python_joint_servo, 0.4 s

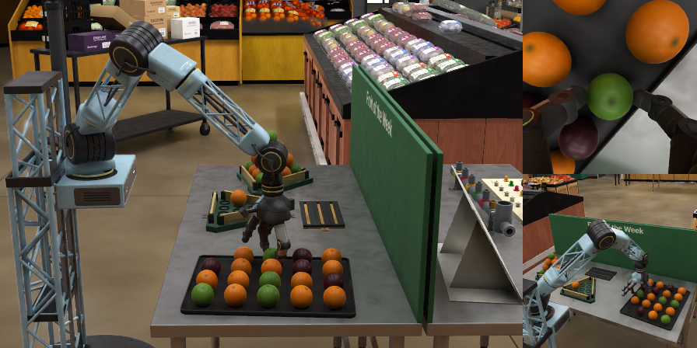R joints 62 45 37 100 -35 47 -121, 617 -398 44, 0 0 -100, -39 92 0, 51, tips 0 -39 176, 30 119 162, 0 36 178, -30 119 162. Torso joints 487. Base. Camera 487 -2325 845, 5 96 -28, 100 -5 -1
arm.servo_j([1.076, 0.781, 0.638, 1.742, -0.607, 0.824, -2.117])
arm.gripper.move(0.051)
arm.move_thumb(0.000, -0.039, 0.176)
arm.move_index(0.030, 0.119, 0.162)
arm.move_middle(0.000, 0.036, 0.178)
arm.move_ring(-0.030, 0.119, 0.162)
torso.move(0.487)
base.move(0.000, 0.000, 0.000)

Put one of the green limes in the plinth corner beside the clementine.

arm.servo_j([1.085, 0.750, 0.656, 1.749, -0.588, 0.845, -2.123])
arm.gripper.move(0.036)
arm.move_thumb(0.000, -0.033, 0.175)
arm.move_index(0.030, 0.107, 0.170)
arm.move_middle(0.000, 0.026, 0.176)
arm.move_ring(-0.030, 0.106, 0.171)
